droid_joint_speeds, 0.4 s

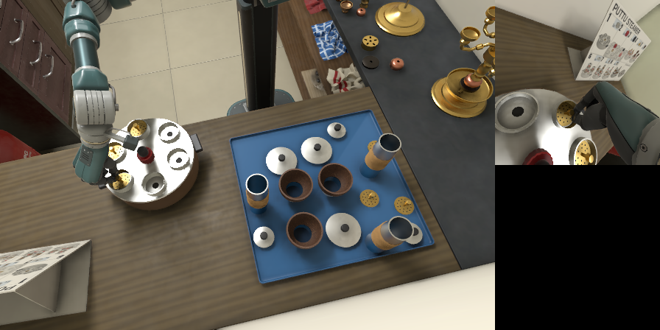R joints 90 97 -95 93 -118 69 -124, 404 -619 115, -11 5 -99, 57 -81 -11, 0, tips 12 39 125, 18 47 124, 7 43 64, -10 41 57, -21 41 52. Torso joints 651. Base. Camera 825 -373 811, -41 12 -90, 37 93 -5

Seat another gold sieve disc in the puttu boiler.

[0.05, 0.01, 0.14, 0.01, 0.03, 0.17, -0.09, 1.00, 0.000, 0.004, -0.002, -0.001, 0.000, 0.001, 0.000, 0.003, -0.002, -0.002, 0.003, -0.003, -0.001, 0.003, -0.003, 0.000, 0.000, 0.000, 0.000]
